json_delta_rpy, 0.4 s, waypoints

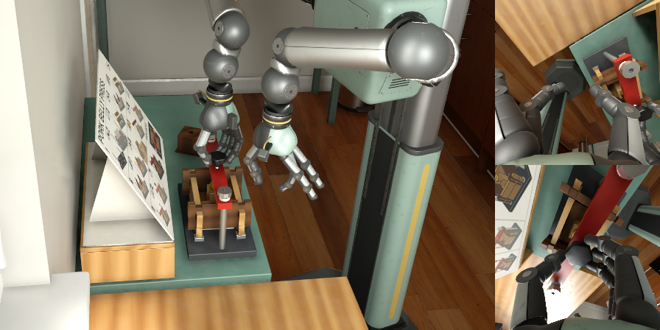R 468 44 194, 0 0 -100, -96 -28 0, 38, tips 0 -26 145, 23 19 145, 0 30 147, -23 20 145. L 416 219 223, 0 0 -100, 67 -74 0, 38, tips 0 29 145, 23 -102 129, 0 -27 146, -23 -103 129. Base. Camera 1033 1304 1078, -38 -74 -55, -91 42 6

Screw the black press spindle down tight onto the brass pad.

{"right": {"position": {"x": -1.0, "y": -1.3, "z": -0.6}, "rotation": {"roll": 0.3, "pitch": 0.4, "yaw": -52.8}, "grip": 0.19, "thumb": {"thumb_x": 0.0, "thumb_y": 11.0, "thumb_z": -3.0}, "index": {"index_x": 0.0, "index_y": -1.3, "index_z": -0.4}, "middle": {"middle_x": 0.0, "middle_y": -10.2, "middle_z": -2.1}, "ring": {"ring_x": 0.0, "ring_y": -0.6, "ring_z": 0.0}}, "left": {"position": {"x": -0.2, "y": 0.3, "z": 0.0}, "grip": 0.29, "thumb": {"thumb_x": 0.0, "thumb_y": -0.1, "thumb_z": 0.1}, "index": {"index_x": 0.0, "index_y": 0.3, "index_z": 0.3}, "middle": {"middle_x": 0.0, "middle_y": 0.2, "middle_z": -0.1}, "ring": {"ring_x": 0.0, "ring_y": 0.1, "ring_z": 0.1}}, "base": {"forward": 0.1, "left": -0.5, "turn_left": 0.0}}
